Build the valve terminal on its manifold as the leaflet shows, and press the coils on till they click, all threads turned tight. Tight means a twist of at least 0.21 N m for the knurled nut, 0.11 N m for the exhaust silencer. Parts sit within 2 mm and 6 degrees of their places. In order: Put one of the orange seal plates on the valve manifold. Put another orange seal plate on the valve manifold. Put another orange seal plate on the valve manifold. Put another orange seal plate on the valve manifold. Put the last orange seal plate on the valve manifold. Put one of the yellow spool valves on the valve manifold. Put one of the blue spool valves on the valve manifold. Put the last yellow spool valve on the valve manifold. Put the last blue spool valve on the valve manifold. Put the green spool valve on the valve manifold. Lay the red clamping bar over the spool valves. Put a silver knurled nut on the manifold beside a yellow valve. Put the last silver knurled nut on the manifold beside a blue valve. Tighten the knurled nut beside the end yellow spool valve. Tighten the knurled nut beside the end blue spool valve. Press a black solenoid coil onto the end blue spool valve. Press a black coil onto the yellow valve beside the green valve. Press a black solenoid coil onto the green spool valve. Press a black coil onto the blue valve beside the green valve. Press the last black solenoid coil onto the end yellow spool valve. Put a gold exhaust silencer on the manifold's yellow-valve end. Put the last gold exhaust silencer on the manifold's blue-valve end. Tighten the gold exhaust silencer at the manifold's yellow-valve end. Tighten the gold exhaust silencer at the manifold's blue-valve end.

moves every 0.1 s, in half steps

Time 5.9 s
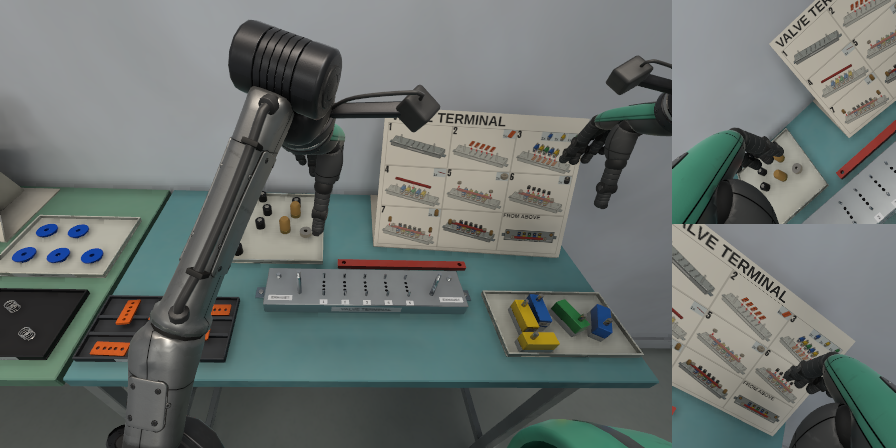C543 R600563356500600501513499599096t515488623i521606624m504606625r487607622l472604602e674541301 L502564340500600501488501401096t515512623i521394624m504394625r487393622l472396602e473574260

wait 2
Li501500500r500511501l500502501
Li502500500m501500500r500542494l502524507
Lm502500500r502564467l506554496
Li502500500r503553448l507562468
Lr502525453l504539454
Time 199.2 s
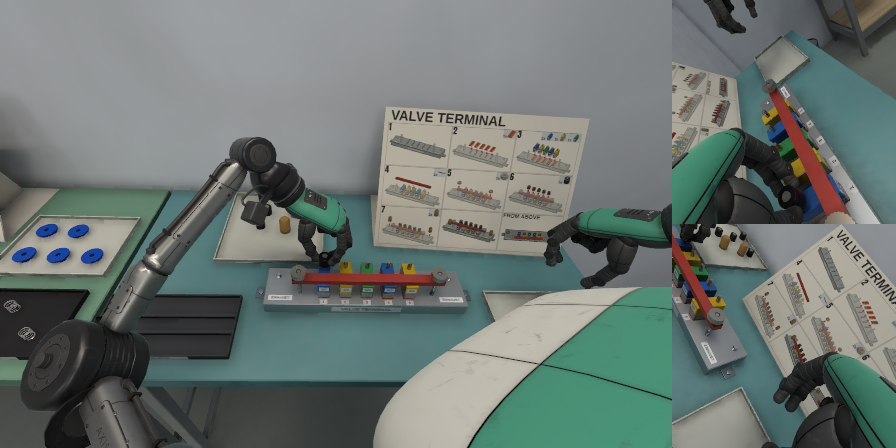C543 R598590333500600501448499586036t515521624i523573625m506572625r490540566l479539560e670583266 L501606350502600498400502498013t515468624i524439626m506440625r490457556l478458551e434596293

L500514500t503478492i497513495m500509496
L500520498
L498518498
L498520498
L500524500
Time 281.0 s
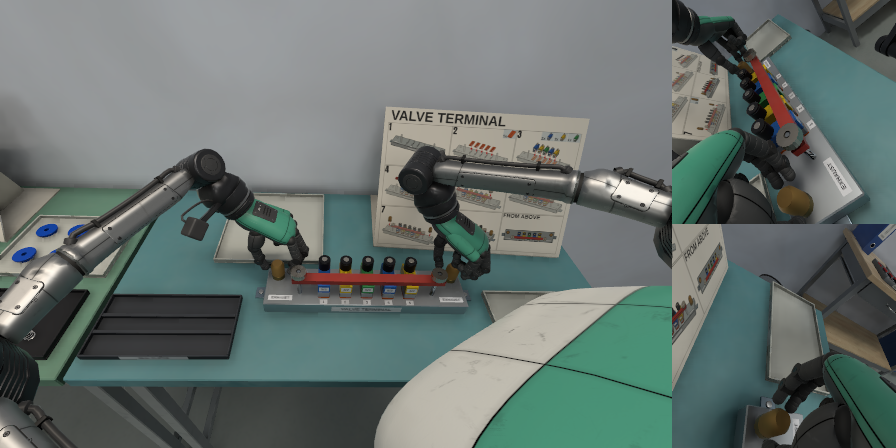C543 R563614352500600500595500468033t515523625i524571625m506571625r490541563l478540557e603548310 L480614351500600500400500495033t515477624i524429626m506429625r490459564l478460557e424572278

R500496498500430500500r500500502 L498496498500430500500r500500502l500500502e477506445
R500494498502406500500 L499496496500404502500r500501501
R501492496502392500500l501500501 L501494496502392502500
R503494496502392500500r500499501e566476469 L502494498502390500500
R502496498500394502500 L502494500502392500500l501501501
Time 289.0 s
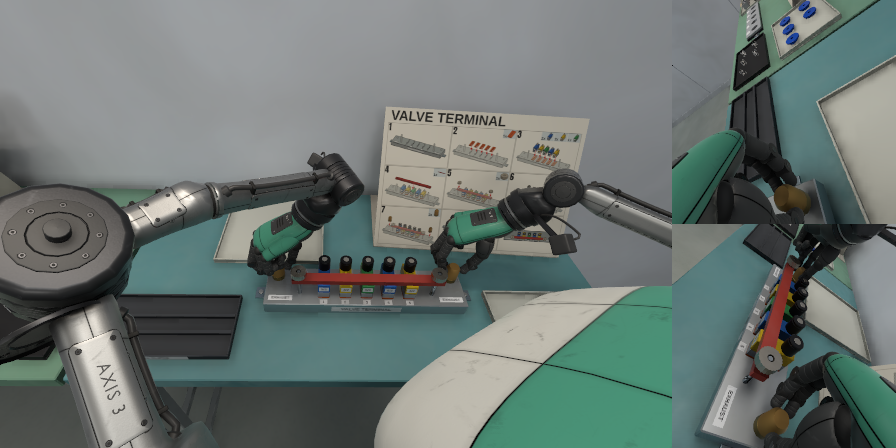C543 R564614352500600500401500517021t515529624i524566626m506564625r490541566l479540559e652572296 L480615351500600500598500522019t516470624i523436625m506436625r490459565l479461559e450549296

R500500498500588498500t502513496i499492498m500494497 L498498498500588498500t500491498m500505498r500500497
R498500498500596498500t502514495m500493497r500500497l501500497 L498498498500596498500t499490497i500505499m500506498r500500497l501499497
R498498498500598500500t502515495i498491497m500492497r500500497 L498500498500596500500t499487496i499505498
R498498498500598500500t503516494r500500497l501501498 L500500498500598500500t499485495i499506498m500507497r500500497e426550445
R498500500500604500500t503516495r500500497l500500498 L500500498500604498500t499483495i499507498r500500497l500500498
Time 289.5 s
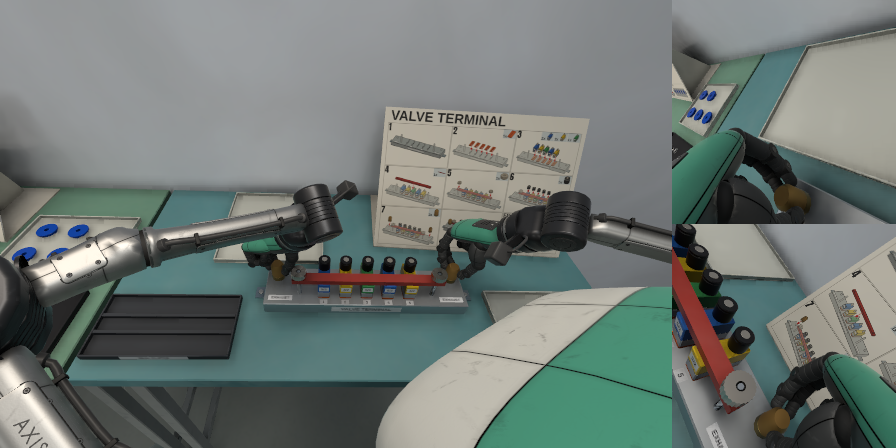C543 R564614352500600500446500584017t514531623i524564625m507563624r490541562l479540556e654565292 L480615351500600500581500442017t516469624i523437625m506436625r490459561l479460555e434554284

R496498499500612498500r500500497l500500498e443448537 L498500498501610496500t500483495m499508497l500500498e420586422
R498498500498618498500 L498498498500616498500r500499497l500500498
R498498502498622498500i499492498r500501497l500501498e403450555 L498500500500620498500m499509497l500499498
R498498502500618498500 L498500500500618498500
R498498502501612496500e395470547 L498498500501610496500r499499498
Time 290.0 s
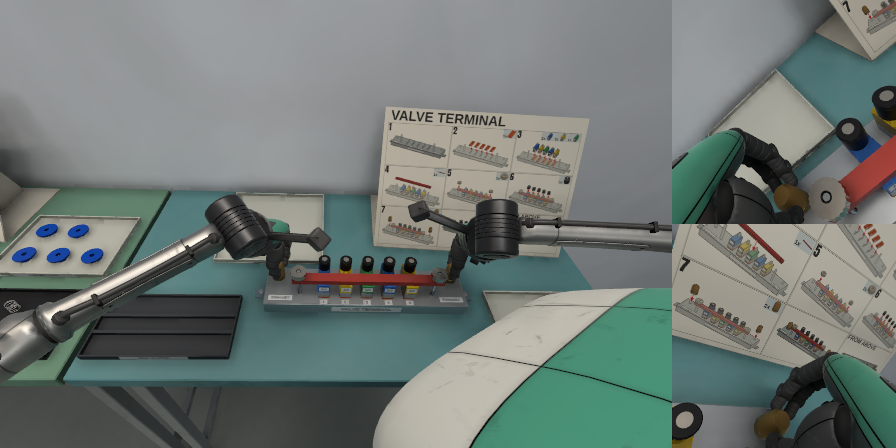C543 R564614352499600501552500585017t514530624i524563625m507562624r490541558l479541552e635554303 L480615350499600500483499402017t516468624i524437625m505436625r490459557l479459551e419573265

R498498502499608496500t504518494m499494498r499501498l500501498e400476538 L498498502501606496500
R498498500496604497500e397460519 L500498502501604496500t499485495r499499499l500499499
R498498500496604497500e398448501 L500498502499604496500
R498498502498608498500e399458497 L500498502499608496500
R498498502498612500500t506517495r500501500e416486506 L499498504499610496500t499486495m501507497r500499500
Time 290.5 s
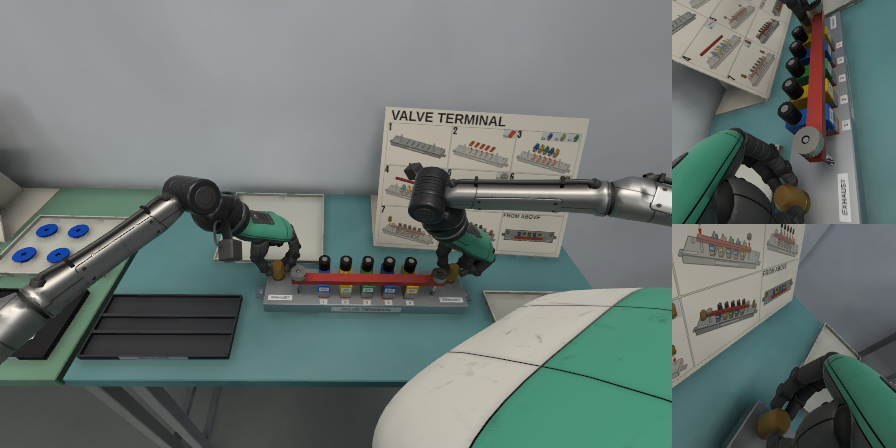C543 R564614352500600500598500517017t513531623i524563625m506563625r490542556l478542551e610544307 L479615350499600500415499448017t516469624i524437625m505437625r490458556l478458551e419574267

R498496502498598500500 L502498502499598496500
R500498502498578500500 L502496502498578498500
R500498502498546500500 L502496502498546498500
Lt498484495m499508497
R500498500498504502500
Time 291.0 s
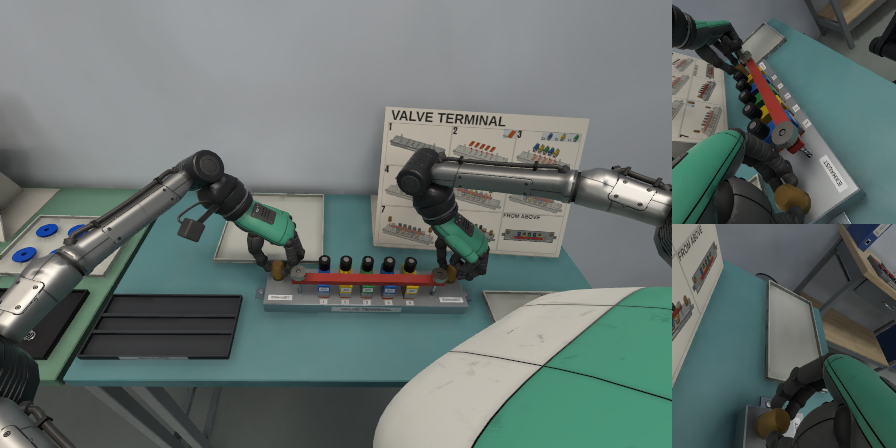C543 R563614352501600500592499462017t514531624i524564625m506563625r490543556l478542551e602547310 L479615351500600500400500502017t516469624i524437625m506436625r490457556l478458551e424572278

L502496500500500500500
hold
Rt504513496i499493498m500494498 Lt499487496i499506498m500507498
Rt502505499i499497499m500498499 Lt499495499i500502499m500502499
Rt500499500i500501500m500501500 Lt500501500i500499500m500499500
Rt500499500 Lt500501500
Rt500499500i500502500m500502500 Lt500501500i500498500m500498500
Rt501498500i500502500m500502500 Lt499502500i500497500m500497500
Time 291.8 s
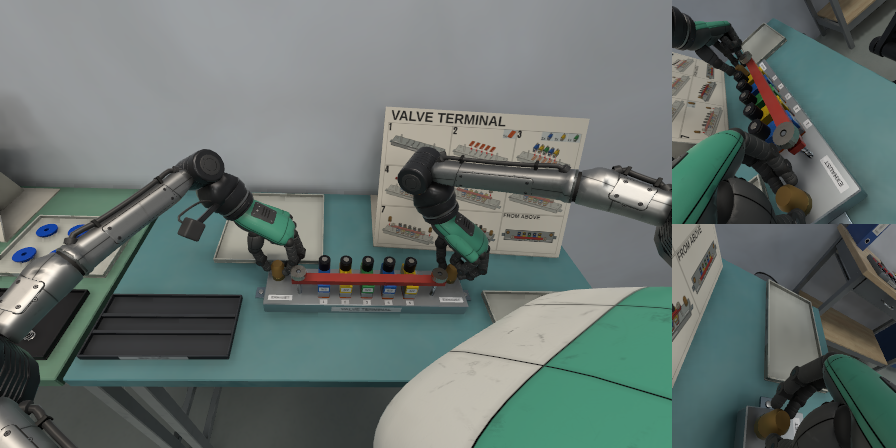C543 R564614352501600500592500461021t514529624i524566625m506565625r490543556l478542551e602547310 L479615351500600500400500502021t516472624i524436625m506435625r490457556l478458551e424572278

Rt501495500i500505500m500505500r500500501l500500501 L502500500t499504500i500494500m500494500r500500501l500500501
Rt501494500m500505500r500500503l500499504 Lt499506500r500502503l500501503
Rr500499503l501497504 Lt499504500r500502506l501503504
Rm501502500r500498507l500499504 Lr500501504l500501504
R498498500500498500500r500499504 L500498500500496500500r500500503l500501502
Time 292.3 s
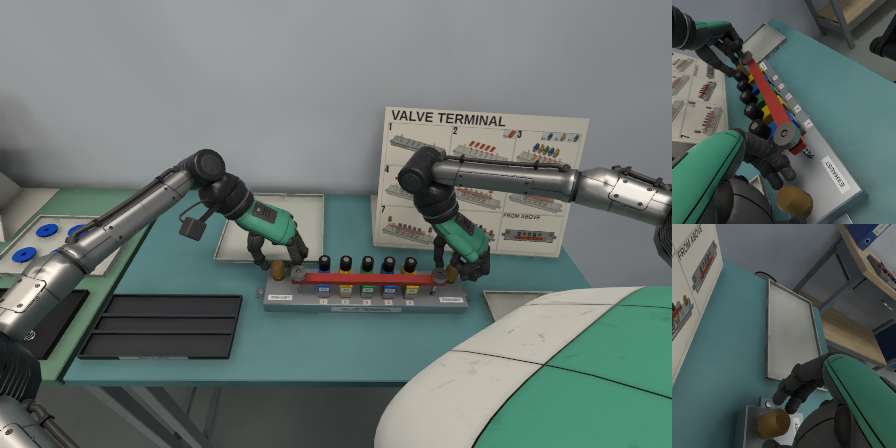C543 R564614352500600500592500461032t515523624i524570625m506570625r490542559l478540554e602547310 L479615351500600500400500502032t515477624i524430625m506429625r490459560l478460554e424572279

R500498500502476500500r500500504l500500502 L500498500500476500500r500500502l500500502
R500496498502448500500r500500502e515480486 L498498500500450502500r500500502
R501496496500420502500r500500502l501500502 L498496498500418502500r500500502l501500502e476508441
R501494496500398502500r500500502 L499494496500396502500r500500502
R500494498502390500500r500500502l500500502e560472470 L501494496502390500500r500500502l500500502
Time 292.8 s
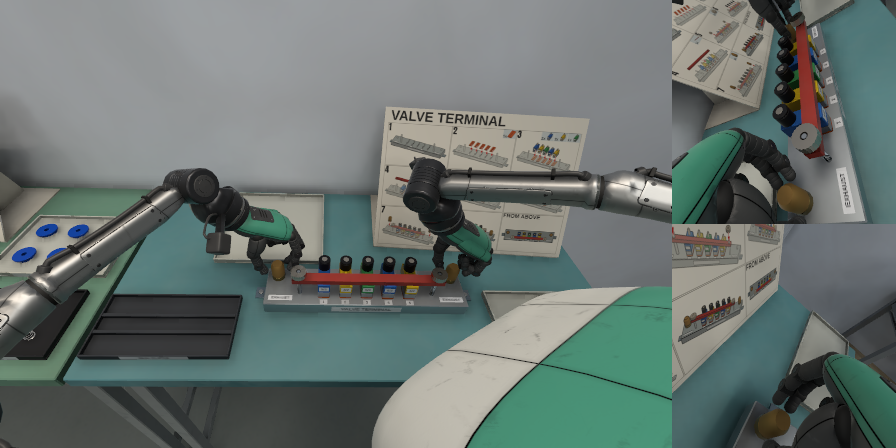C543 R563614352500600499599500513033t515523624i524570625m507571625r490541565l478540558e608543306 L479614351499600499413499451033t515477624i524430625m506429625r490459564l479461557e420574268

R502494498502392500500r500499501 L502494498502392500500l500500502
R502496500500394500500e579488467 L504496501502394500500r500501501
R502498500500396502500l501500501 L502496500500394502500r500501501
R501500496502394502500e604530473 L500498498500392502500e512468524
R503500496502388502500 L500498500502386502500
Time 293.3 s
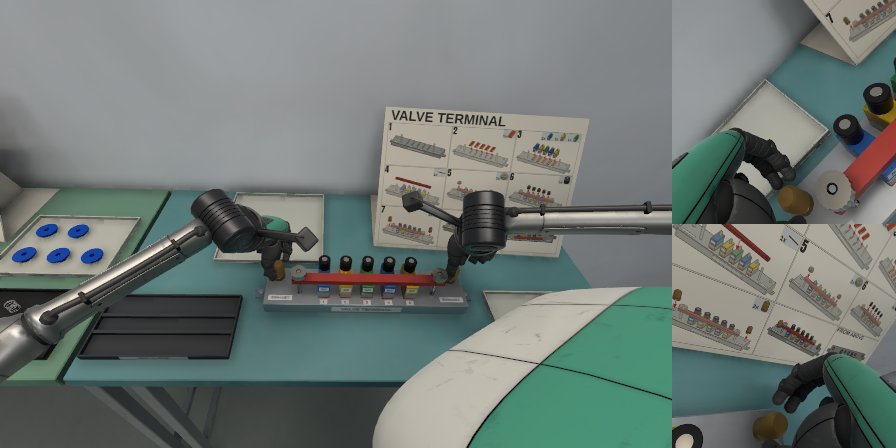C543 R563613352500600499546500589032t515523624i524570625m507571625r490540566l479540559e629543299 L479614351501600499490499400033t515477624i524430625m506429625r490460566l478461559e419573264

R504500501500382502500 L502498502501380504500
R504502503500384502500 L502502502499382504500e554434586
R502500502501390504500 L500500502499388504500
R502502500499398504500 L498500500499394504500
R502502500500402502500e537548486 L500502498497402504500e568462575
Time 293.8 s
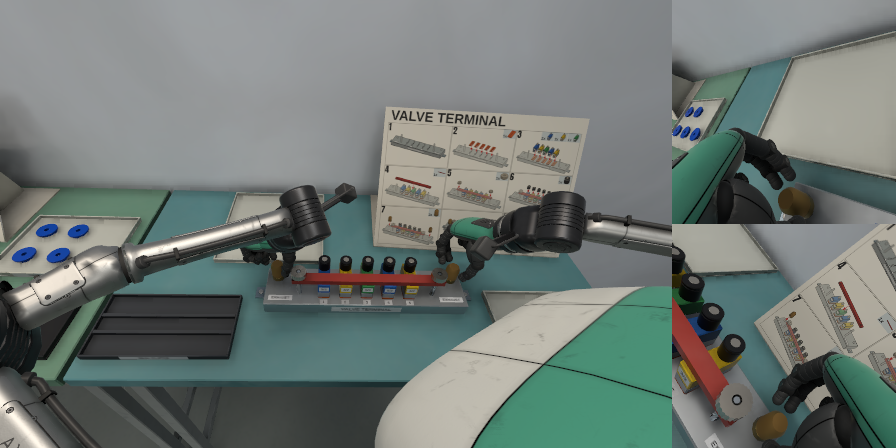C543 R564613351501600500449501586033t515523624i524570625m507571625r490540566l479540559e651558290 L479613351501600501579499439032t514476624i524430625m506429625r490460566l478461559e431559283

R502504502500404502500e519554505 L502504500497404504500
R503502505499404504500e508576524 L502502500497402504500e572466557
R504506503497404504500t500502500i500498500m500498500e494582537 L502504500498402502500t500497500i500502500m501502500e569470548
R504504503497412504500t500504500i500496500m500495500 L500500500498412502500t500495500i500504500m501505500e557478536
R500502500497428504500i500496500 L498502500498428502500i500504500e547480524
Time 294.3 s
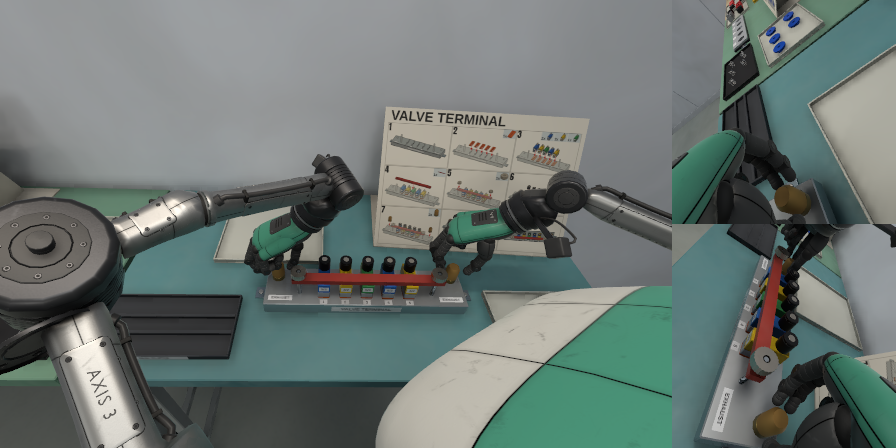C543 R564614352501600501402501520029t515524624i524569625m507569625r490540566l479540559e652573296 L480614351500600500598499519028t515475624i524431625m507431625r490460566l478461559e447552296

R498500500498458502500t500504500i500496500m500495500 L498500500500458502500t500496500i500504500m500505500
R498500498500488500500t500503500i500495500m500495500 L500498500500488500500t500496500i500504500m500505500
R500500498500524500500t500503500i500498500 L500498498500524500500t500496500i500504500
R500500498500554500500t500503500i500501500m500499500 L500498498500554498500t501494498i499502499m499503498r500500499e480488476
R502500498498580498500t500503500m500501500 L501500496500580498500t501487496i499504498m499505497r500500497l501500498
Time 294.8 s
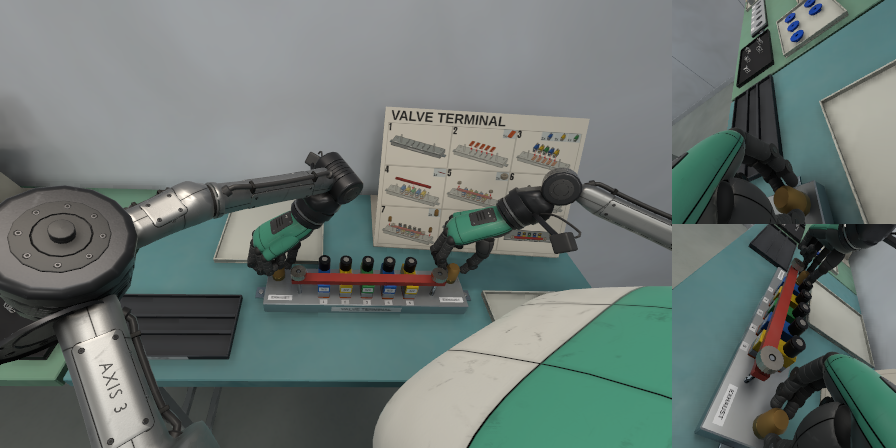C543 R564614352500600500402500519021t515529624i524566625m507563626r490540566l479540559e652574296 L480615351500600500598500519019t516471625i524437625m507436626r490460566l478461559e449549296

R500500498500594498500t500505499i499495499m500496499l500500499 L501500496500594500500e448508459
R498500498500600500500t501512496i499490498m499492497r500500497l500500497 L498498498500600500500t499486496i499504499m500506498r500500497l501499497
R498498498500602500500t502517494i498488497m499489496 L498498498500602498500t498485495i499505498m500507497r500500497
R498498498500604498500m499491496r500500497e478460508 L498500498500604498500t498483494i499506498m500508497l500500498e419560438
R496498497500608498500t503518495i498489497m500491497r500500497l501501498 L498498498500608498500m500507497r500500497l500500498
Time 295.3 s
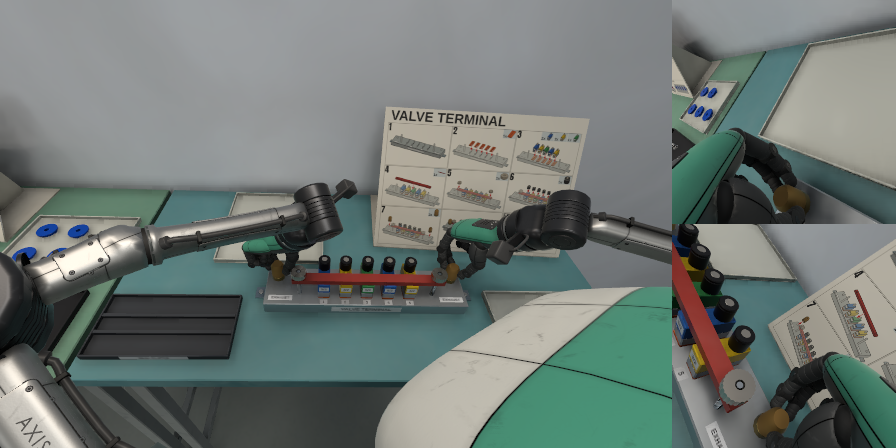C543 R564614352500600499452501588016t514531623i524564625m506561625r490540563l479540557e653566293 L480615351501600499577499436017t517469624i523437624m506436625r490460561l479460556e433556283

R496498499501614496500l501501498e436450544 L496498497500614498500t498483495i499507499m500509497l500500498
R496498499501620496500t504518494m500492497r500500497l501501498 L498498498500618498500r500499497l500499498
R496498499501620496500t504517495i498491497m500493497r500500497l500500498e401454556 L496498499502620498500t498483494r500499497l500499498
R496498499501616496500t504514496i499493498m500494498l500500498 L496500499503616496500
R496498501499610496500t504511497i499494498m500496498r500501497l500500498e398468541 L496498501501610496500t498483494r500499498l500499498
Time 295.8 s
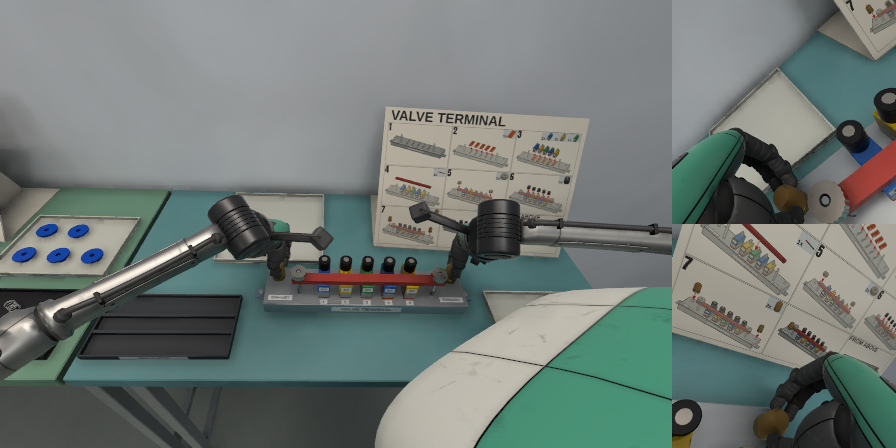C543 R564614352499600500551500586017t513530624i524563625m506561625r490540559l479541553e633555305 L480615350499600499485499401017t516469624i523438625m506436625r490459557l478459552e419572264

R496500501498606498500t504510497l500501498e395450521 L496498501501606496500
R496498501498602498500t505509498i499495499m500497499e394438504 L497498504501602496500
R496498501498604498500r500501499l500501499e397448499 L497498504501604496500r499498499
R495498503498610498500t505513496i499494498m500495498e412482507 L497498504500610498500
R497498504498608498500t505512497r499501499 L497498506501608496500
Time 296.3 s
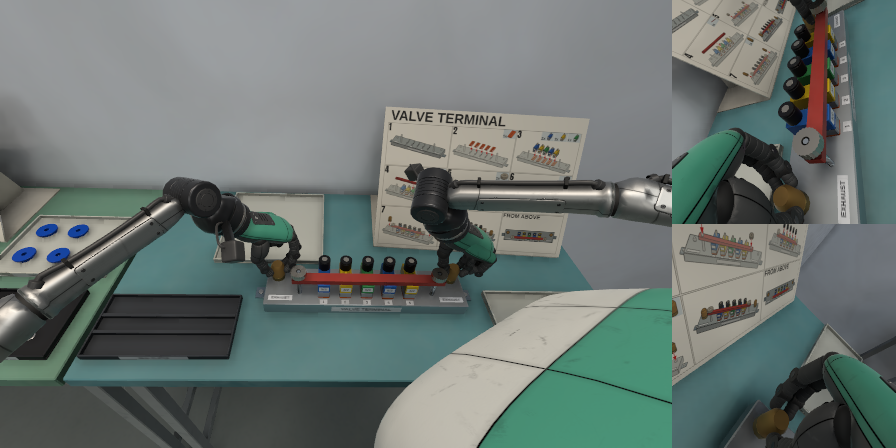C543 R564614351500600500600500509017t514530624i524564626m507562626r490541557l478542551e609545308 L479615350499600500411499454017t516469624i523438625m506436625r490457556l478458551e420573268

R497498506498592498500t505510497m499495498r499501499 L499498506499592496500
R499498504498566500500t505510497r499502499 L501496506498566498500
R499498504500534500500t505511497i498493498 L501496504500534498500t497484495
Rt505512496i498492498m500494497
Rt505514496m500493497
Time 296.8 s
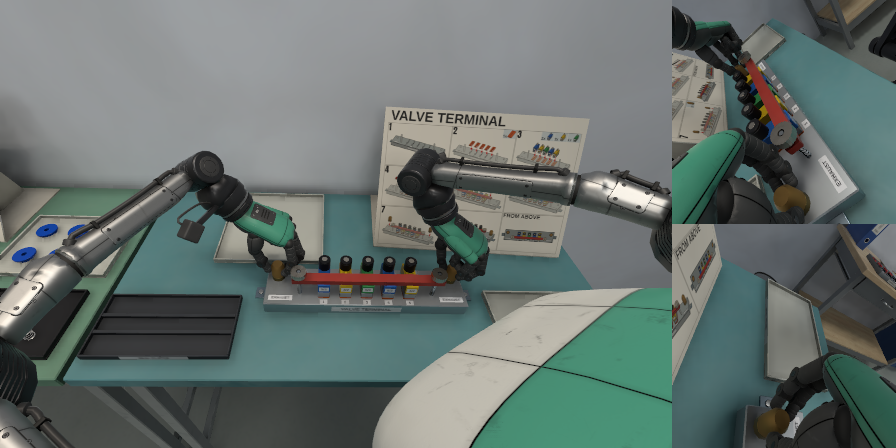C543 R563614352501600500592499461017t514531624i524564625m506562626r489543556l478542551e603549311 L479615350501600500400501502017t516469624i523438625m506436625r490457556l478458551e424572278

Ri499491498
Rt503508498i499494499m500496499 Lt497490497i500504499m500505498
Rt500501500i500499500m500499500 Lt500498500i500501500m500501500
Rt500499500i500501500m500501500 Lt500501500i500499500m500499500
Rt500499500i500502500m500502500 Lt500501500i499498500m500498500
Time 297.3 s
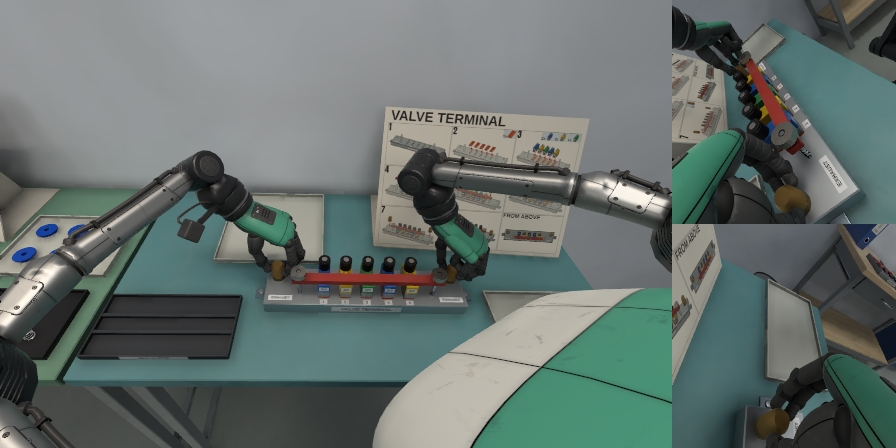C543 R563614352501600500592499461018t513530624i524565626m505562626r489543556l478542551e603549311 L479615350501600500400501502019t517470624i524437625m506436625r490457556l478458551e424571278

Rt501498500i500502500m500502500 Lt499501500i500498500m500498500
Rt501498500i500503500m500502500 Lt499502500i500497500m500497500
Rt501494500i500505499m500507499r500498502l500499502 Lt499505500i500494500m500495500r500502502l500501502
Rt501495500m501508499r500499504 Lt498506499r500501504
Rm501506499r500498507l501498505 Lt499504500r500502507l501502506
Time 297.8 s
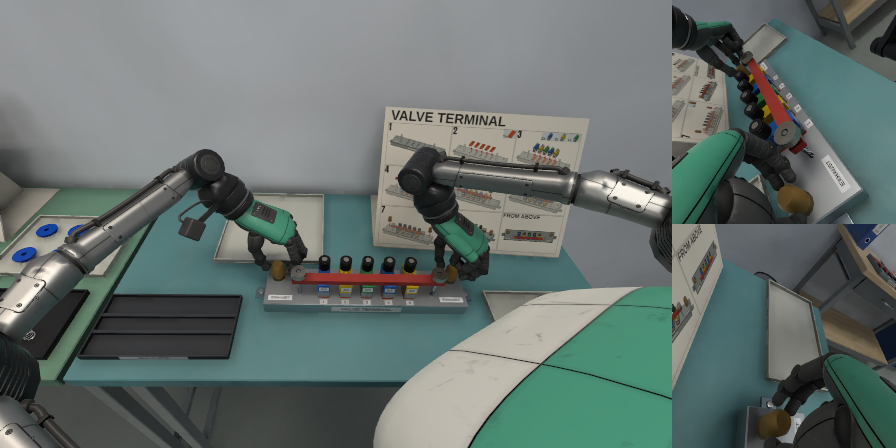C543 R564614352501600500592500461030t514524624i524570625m506570625r490542558l478541553e603549311 L479615351501600500400501502030t516476624i524431625m506430625r490458558l478459552e424571279

Ri500501500m501502500l500499504 Ll501501503
R500498498500490500500m500499500r500500504l500500503 L500500500500490502500r500500504
R500498498500466502500r500500502l500500502e508484491 L500498498500466502500r500500502l501501503
R500496498500436502500r500500502 L500496498500436502500r500500502
R500494498500410500500 L499494496500408500500r500500502
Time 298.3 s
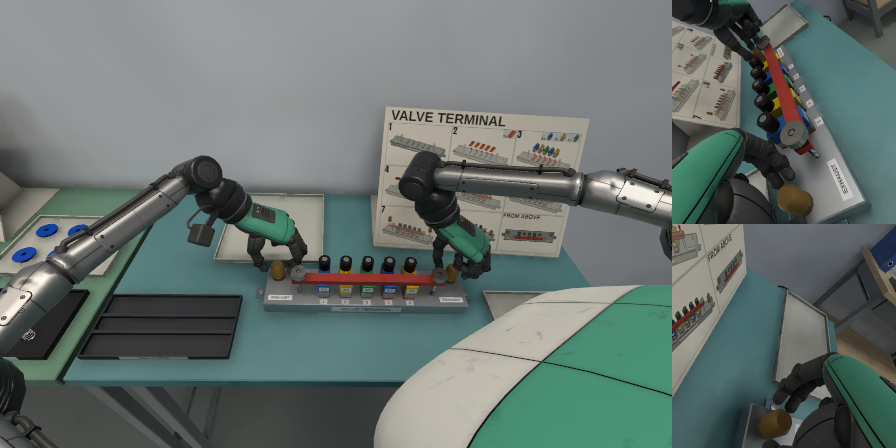C543 R564614352500600500597500476033t515523624i524571625m506571625r490541564l478540557e605547309 L479615351500600500401500486033t515478625i523429625m506429625r490459564l479461557e422572274

R500494498502394500500r500500502l501500501e551472474 L499496496500394500500r500500502l500500502
R502494498502390500500 L500496498502390500500
R502494498500392500500r500499501 L504494501502392502500r500501501
R502496498500396502500l500499501e583496467 L504496501502394502500
R502498498500396502500 L502496500502394502500
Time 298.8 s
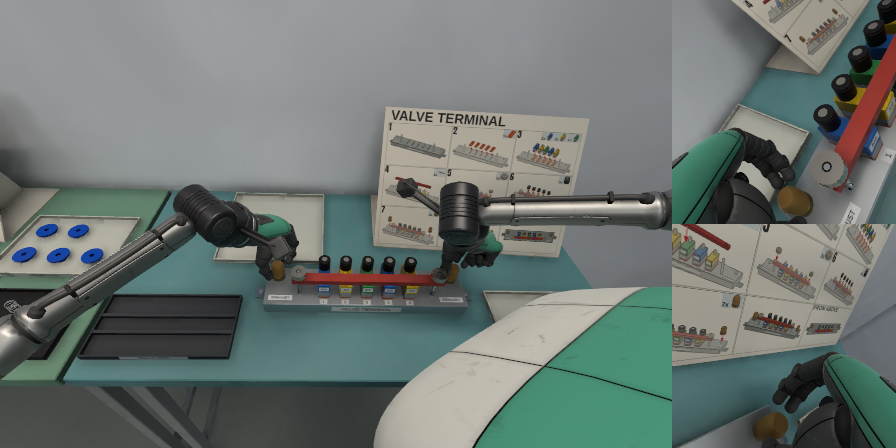C543 R564613352500600499570500571032t516524624i524571625m506571625r490540566l479540559e622542302 L480614351500600499461500408033t515478625i523429625m506429625r490460566l479461560e418575263

R500500498502390502500e600520460 L500498498500390502500e517464533
R502498498502384502500 L500498500500382502500
R504500501500384502500e603550457 L500498502499380504500
R504502501500386502500 L500500502499384504500
R502502502500392502500e568556469 L500500502499390504500e565442584
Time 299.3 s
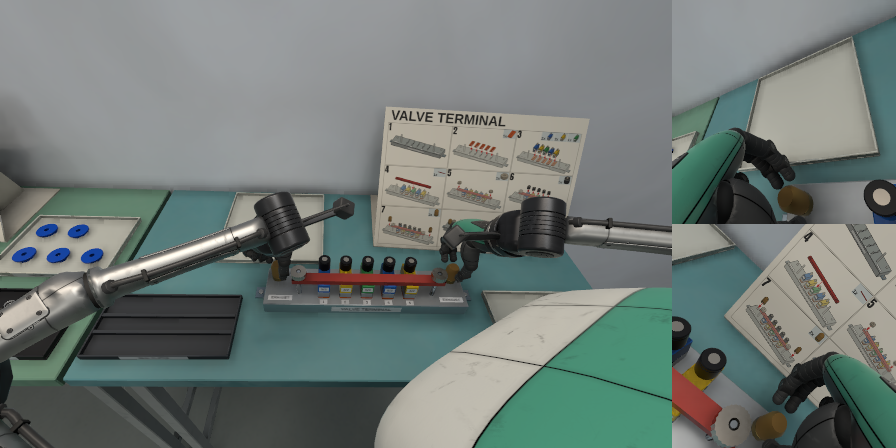C543 R564613352501600499476501597033t515523624i524571625m506571625r490540566l478539559e647552292 L480614351502600500557499418033t515478625i523429625m506429625r490460566l479461560e426563277

R502502502499400504500 L500502500499398504500
R502502502499406504500 L502500500499404506500t501501500
R504504503499404504500e520568512 L502504500497404504500e571466563
R504504503499402504500e505584529 L502504500498400502500e570466552
R504504503497406504500t500504500i500496500m500496500 L500500500497404504500t500494500i500505500m500505500e568470544
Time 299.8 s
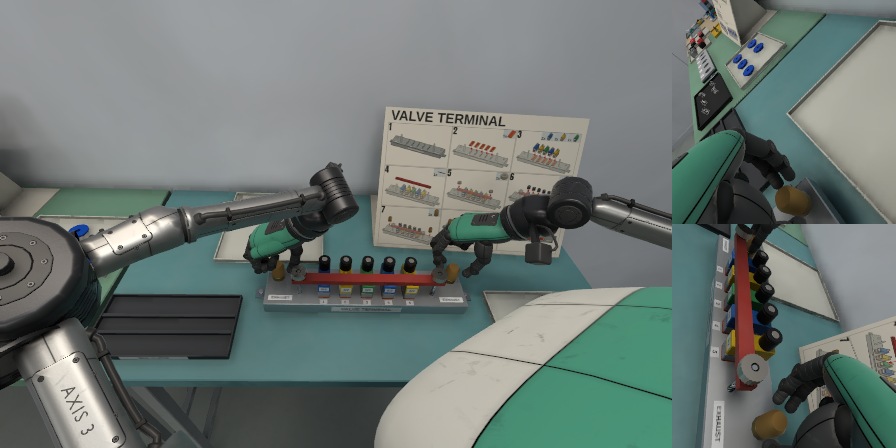C543 R564614352501600501410501543033t515523624i524571625m506571625r490540566l478539559e654568293 L480614351501600501600499493033t515477624i523429625m506429625r490460566l479461560e443554293

R502504500497418504500 L500502500497418504500e557476532
R498500500498440502500i500496500m500495500 L498500500498440502500m500505500
R498500498498470502500t500503500i500496500m500495500 L498500498500470500500t500495500i500505500m500505500e519492509
R498498498500502500500t500503500i500501500e500510502 L498498498500504500500t500498500i500501500m500501500
R500500498500536500500i500501500m500496500e517500483 L500498498500538500500t501491497i500504499m500504498r500499498l500500498
